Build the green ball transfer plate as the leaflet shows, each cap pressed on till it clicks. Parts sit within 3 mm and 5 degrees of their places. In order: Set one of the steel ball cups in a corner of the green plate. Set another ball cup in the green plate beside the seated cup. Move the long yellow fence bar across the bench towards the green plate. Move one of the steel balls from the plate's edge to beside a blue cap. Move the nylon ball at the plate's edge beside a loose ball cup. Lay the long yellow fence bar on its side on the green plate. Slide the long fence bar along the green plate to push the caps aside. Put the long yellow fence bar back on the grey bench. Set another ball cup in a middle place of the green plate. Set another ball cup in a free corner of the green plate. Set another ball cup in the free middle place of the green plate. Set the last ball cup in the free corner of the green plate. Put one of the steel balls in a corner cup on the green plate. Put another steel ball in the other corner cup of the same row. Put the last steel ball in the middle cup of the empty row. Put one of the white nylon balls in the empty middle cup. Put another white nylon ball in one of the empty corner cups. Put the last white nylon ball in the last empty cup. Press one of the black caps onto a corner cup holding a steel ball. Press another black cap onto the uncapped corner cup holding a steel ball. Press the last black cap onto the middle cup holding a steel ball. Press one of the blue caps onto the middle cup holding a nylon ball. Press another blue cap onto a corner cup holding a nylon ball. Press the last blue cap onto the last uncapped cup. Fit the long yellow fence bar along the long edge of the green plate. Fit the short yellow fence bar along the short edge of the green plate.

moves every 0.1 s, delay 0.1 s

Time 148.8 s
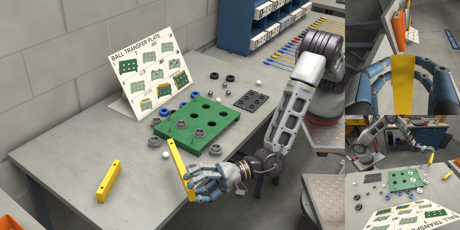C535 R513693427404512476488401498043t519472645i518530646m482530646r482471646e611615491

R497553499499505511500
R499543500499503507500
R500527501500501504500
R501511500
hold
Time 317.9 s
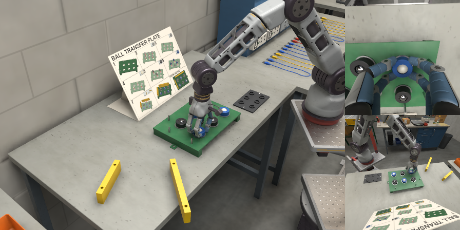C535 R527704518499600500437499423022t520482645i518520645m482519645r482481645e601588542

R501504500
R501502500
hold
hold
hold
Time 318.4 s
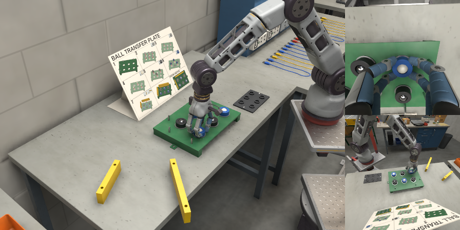C535 R527704518500600500437500423022t520482645i518520645m482519645r482481645e601588542

hold
hold
hold
hold
hold
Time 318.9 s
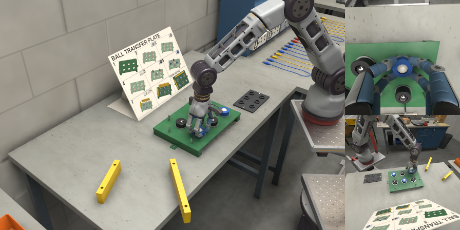C535 R527704518500600500437500423022t520482645i518520645m482519645r482481645e601588542

hold
hold
hold
hold
hold
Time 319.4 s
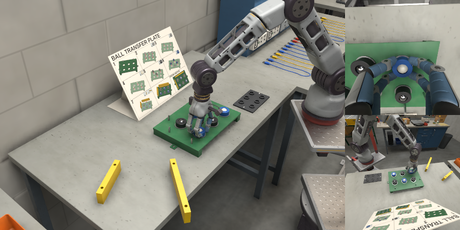C535 R527704518500600500437500423022t520482645i518520645m482519645r482481645e601588542

hold
hold
hold
Rt499519491i500471486m500471486r500530486
R500501500t500502499i500497499m500497499r500503499
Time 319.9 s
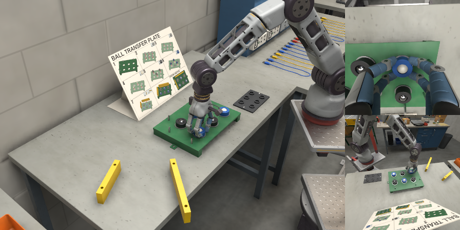C535 R527704518500600500437500423023t520481645i518520645m482519645r482481645e601588542

Rt500499500i500500501m500500501r500500501
Ri500501500m500501500r500499500
Rt499500500
Rm500500499r500500499
Rt500497500i500503500m500503500r500497500
Rt499492500i500507500m500508500r500492500
Rt499490501i500509501m500510501r500491501
Rm500508501
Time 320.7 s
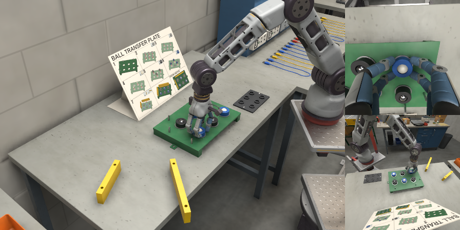C535 R527705518500600500437500423036t520474646i518526646m482526645r482474646e601588542

Rt499498501i500503501m500503501r500497501
hold
Ri500499500m500499500r500501500
R500499500m500499500
R500494500
R500484500
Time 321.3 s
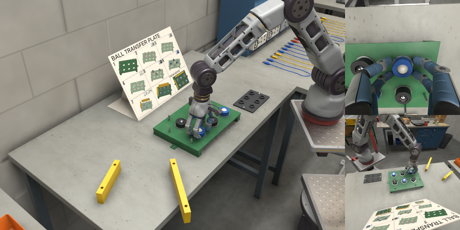C535 R528704518500600500437500423044t518470647i518530646m482531646r482470647e601588542

R500472500
R501461499
R507457495
R516460487
R521474483
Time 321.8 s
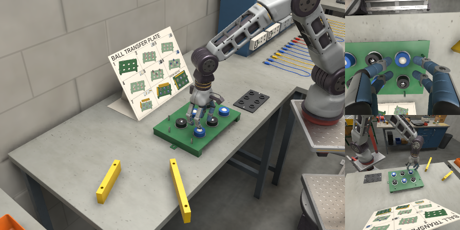C535 R529688517500600500437500423044t518470647i518530646m482530646r482470647e610581544

R520495484
R515508489
hold
hold
hold
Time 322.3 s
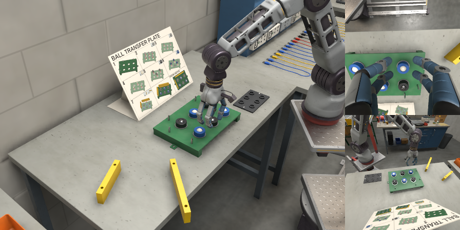C535 R537685511500600500437500423044t518470647i518530646m482530646r482470647e614579542

hold
B501500500
B504504500
B509513500
B516523501
B524532501
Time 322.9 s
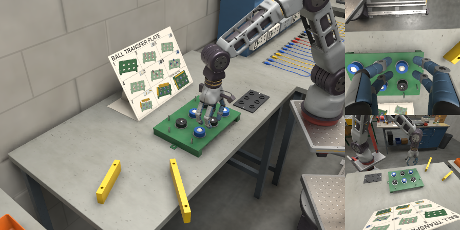C535 R534685508500600500437500423044t518470647i518530646m482530646r482470647e610579538

B531540501
B536547501
B539552501
B541554501
B542555501
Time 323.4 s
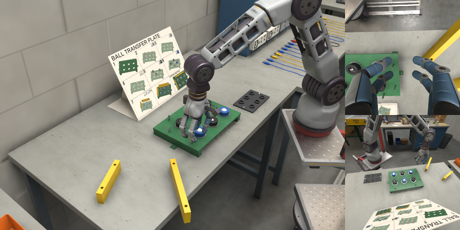C535 R517685485500600500437500422044t518470647i518530646m482530646r482470647e592579514

B541555501
B539552501
B536547501
B531541501
B525534501
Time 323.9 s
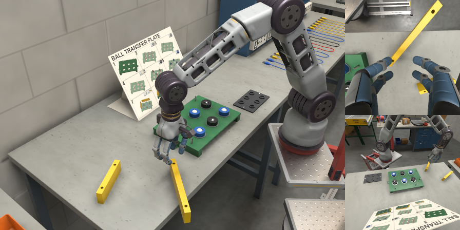C535 R496685459500600500437500422044t518470647i518530646m482530646r482470647e572579488

B519524500
B511514500
hold
hold
hold
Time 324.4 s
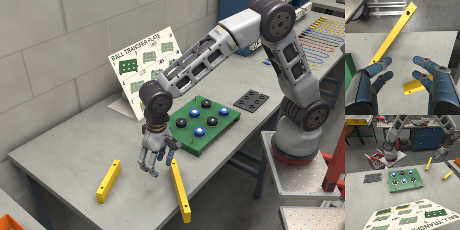C535 R489685450500600500437500422044t518470647i518530646m482530646r482470647e566579481

hold
hold
R505501500500505500500
R511503499500510500500
R516506499500514500500
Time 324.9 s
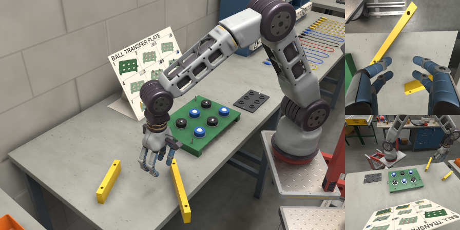C535 R491686450500600500434500425044t518470647i518530646m482530646r482470647e567578482

R518510499500516500500
R519511499500518500500
R519512498500518500500
R518513499500518500500
R516515499500518500500
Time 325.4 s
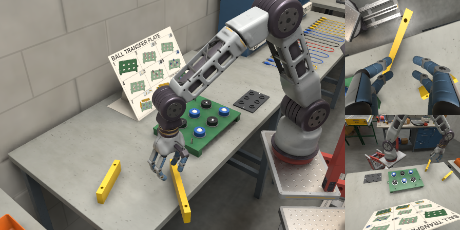C535 R500691449500600500415500447044t518470647i518530646m482530646r482470647e571576482

R513515499500518500500
R510516499500517500500
R506517500500516500500
R504516500500515500500
R501510500500509500500
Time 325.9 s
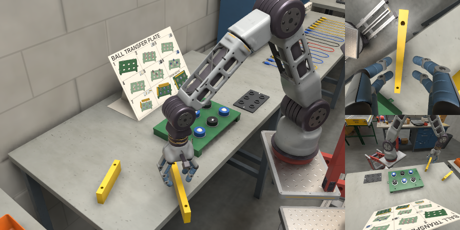C535 R505699449500600500403500475044t518470647i518530646m482530646r482470647e570577480

hold
hold
R500500500500500500500
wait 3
R503503499t500504500i500497500m500497500r500503500
R505507498500501500500t500505500i500495500m500496500r500505500
R505513498t500505500m500496500
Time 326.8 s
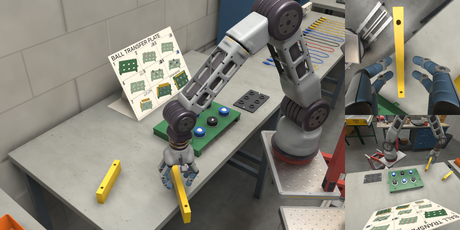C535 R506702448500600500402500481041t518472647i518529646m482529646r482471647e570578479

R502517499t500505500i500495500m500496500r500505500
R501517500i500495500m500496500r500505500
R501513500m500496500
R500507500t500503499i500496499m500496499r500504499
R500503500t500511496i500485495m500485495r500515495
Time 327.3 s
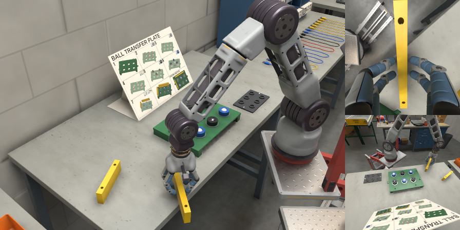C535 R507709448500600500402500482028t518478647i518522646m482523646r482478646e567580477

Rt500500501i500499500m500499500r500500501
Rt500497501i500502501r500497501
Ri500506502m500505503r500494502
Rt500501500i500501501m500501501r500500501
Rt500505500i500496500m500496500r500504500
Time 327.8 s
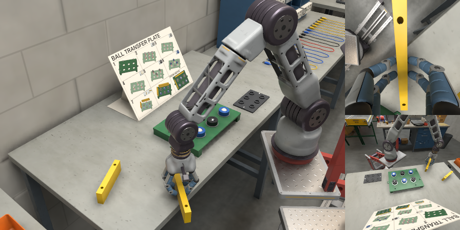C535 R507709448500600500402500482025t518480646i518521646m482521647r482479647e566580477

Rm500495500r500505500
Rt500505500i500495500m500495500r500506500
Rt500502500i500496500m500496500r500505500
Rt500499500i500501500m500499500r500502500
Rt500510496i500486494m500485494r500515494
Rt500521490i500472486m500471486r500529485
R500498500t500528485i500462478m500462477r500538476
R500488501500503500500
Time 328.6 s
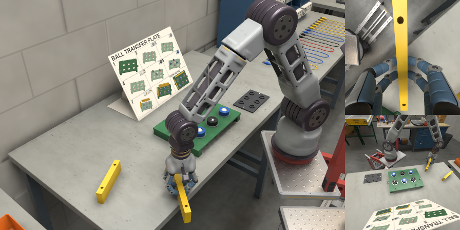C535 R507709448500600500402500482014t518485646i518515646m482515646r482486646e567580477

R500475505500507500500
R500465518500512500500
R501462532500515500500
R502468545500516500500
R502477553500514500500
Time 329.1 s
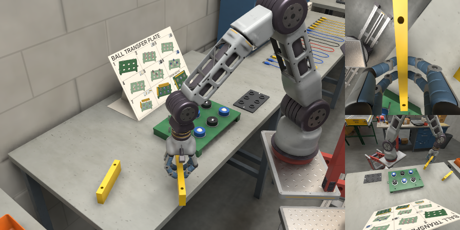C535 R507694460500600500400500502013t518486646i518515646m482515646r482486646e576573487

R501486557500512500500
R502490558501511500500
R502495559501510500500
R502497559501509500500
R502499559500510499500
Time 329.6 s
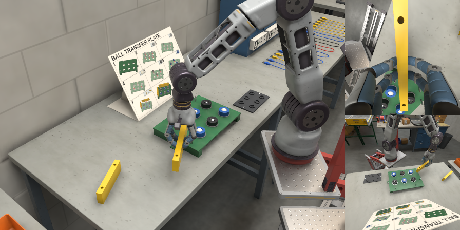C535 R508690490500600499402500521013t518486646i518515646m482515646r482486646e582569499

R502499559500511500500
R502499559501511500500
R502499559501510500500
R502500559501509500500
R502500559501507500500
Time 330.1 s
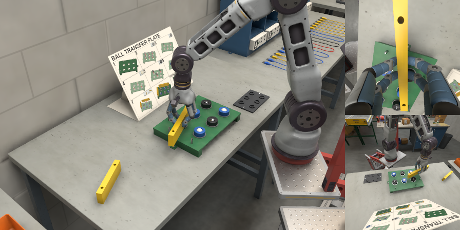C535 R510689520500600499408500539013t518486646i518515646m482515646r482486646e583569509

R502500559501507500500
R502501559501508500500
R502502558501509500500
R502503555501511500500
R502505544501513500500
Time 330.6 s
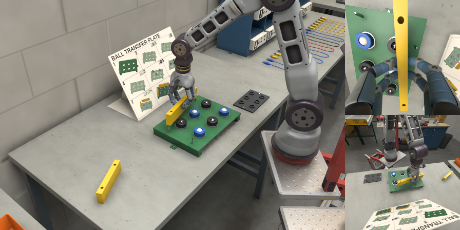C535 R511690550500600500415500553013t518486646i518515646m482515646r482486646e580571520

R501506531501513500500
R500503516500508500500
hold
R500499500
R500500499501500500500
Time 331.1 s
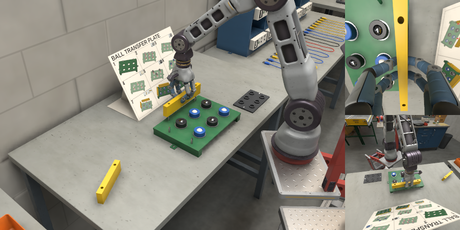C535 R512692558500600499422500563013t518486646i518515646m482515646r482486646e578573524

hold
hold
hold
R501500501500501500500
R501502501500502500500
R501505501
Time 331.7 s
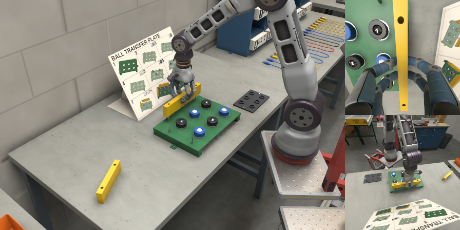C535 R512692558500600500423500564013t518486646i518515646m482515646r482486646e578573524

R501509500
R501513500
R500516500
R500515500
R500511500
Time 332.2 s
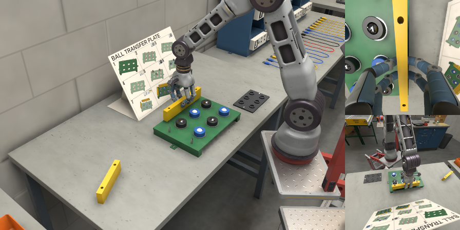C535 R512699559500600500423500564013t518486646i518515646m482515646r482486646e575575526

hold
hold
R500500500500501500500
hold
hold
